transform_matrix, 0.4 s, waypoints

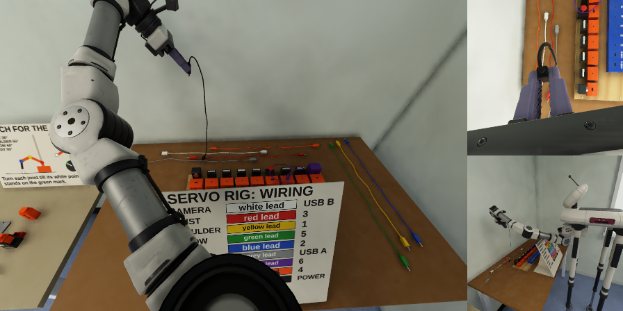R 847 123 1263, 13 -54 -83, -97 -23 0, 11. Base. Camera 250 -3 1476, 69 -3 -72, -4 -100 0
matrix: 0.197 -0.972 0.127 0.847 -0.809 -0.234 -0.539 0.123 0.554 0.004 -0.833 1.263; gripper: 0.011
base: 0.000 0.000 0.000

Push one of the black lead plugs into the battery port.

matrix: 0.197 -0.972 0.126 0.847 -0.809 -0.234 -0.539 0.123 0.554 0.004 -0.833 1.264; gripper: 0.000
base: -0.001 -0.074 0.000
